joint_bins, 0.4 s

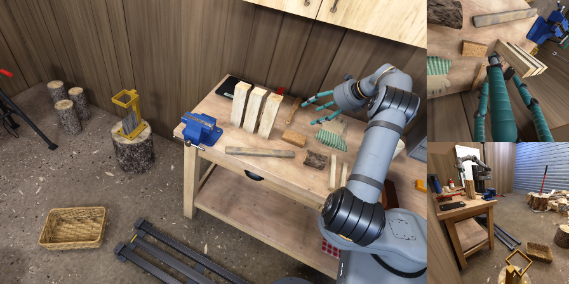R joints -20 110 52 56 14 77 81, 362 -479 1107, 53 -17 -83, 43 90 8, 80. Torso joints 865. Base. Camera 396 475 1753, 26 -65 -72, -88 -46 9

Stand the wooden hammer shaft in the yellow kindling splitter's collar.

134 111 162 129 136 159 70 159 128 128 128 128
